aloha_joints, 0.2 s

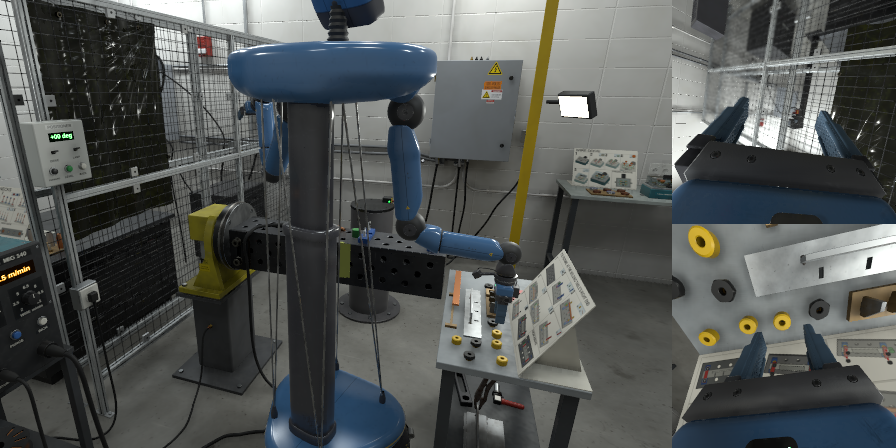R joints 71 0 85 0 -85 5, 195 -546 82, 1 0 -100, 97 25 1, 54. L joints 60 35 135 1 -105 0, 346 677 669, 46 78 -42, -86 50 0, 94. Torso joints 769. Base. Camera -1107 -709 791, 81 50 -31, 53 -85 1
[1.052, 0.613, 2.357, 0.011, -1.835, 0.001, 1.00, 1.240, -0.001, 1.484, 0.006, -1.481, 0.079, 0.57, 0.769, 0.000, 0.000, 0.000]

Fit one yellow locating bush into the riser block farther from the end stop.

[1.053, 0.613, 2.355, 0.011, -1.834, 0.001, 1.00, 1.242, 0.010, 1.426, -0.002, -1.437, 0.084, 0.57, 0.769, 0.000, 0.000, 0.000]
